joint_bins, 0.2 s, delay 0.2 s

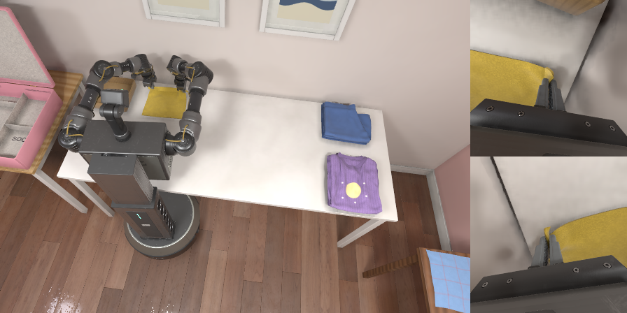R joints 106 12 -125 77 -59 13 72, 647 -168 850, 17 -2 -99, -98 8 -17, 6. L joints 104 -7 -128 58 -58 23 65, 666 41 850, 17 -1 -99, 98 -8 17, 4. Torso joints 643. Base. Camera -659 -468 2344, 48 -2 -88, 2 -100 4

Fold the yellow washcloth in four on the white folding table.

133 132 132 141 125 124 134 16 134 135 135 148 126 117 137 0 128 128 128 128
